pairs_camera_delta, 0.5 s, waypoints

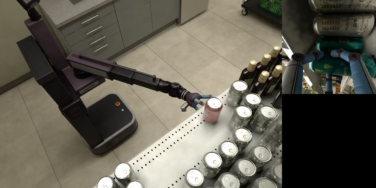R 376 79 1129, 71 42 -57, 52 23 82, 53, tips 0 -24 142, 19 3 142, -52 30 147. Camera 2094, -13 -57 -81

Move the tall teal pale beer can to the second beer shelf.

position x=-1 y=-1 z=-1 rotation rx=+0.1 ry=+0.2 rz=-0.1 grip=+6 thumb thumb_x=+0 thumb_y=-3 thumb_z=+0 index index_x=+3 index_y=+2 index_z=+0 middle middle_x=-2 middle_y=+3 middle_z=+0
